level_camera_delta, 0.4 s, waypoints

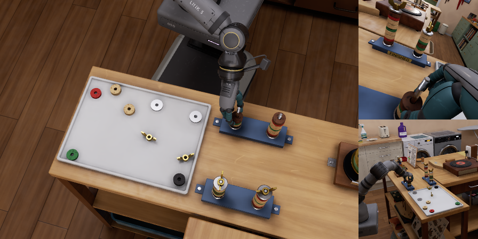R 130 1037 465, 31 93 -19, -51 0 -86, 19, tips 13 18 104, 13 61 105, 6 38 56. Base. Camera 1107, -2 92 40, 100 2 0

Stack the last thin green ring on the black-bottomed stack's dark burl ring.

R500500500500501501506t500496500i500504500m500499504 B500500500
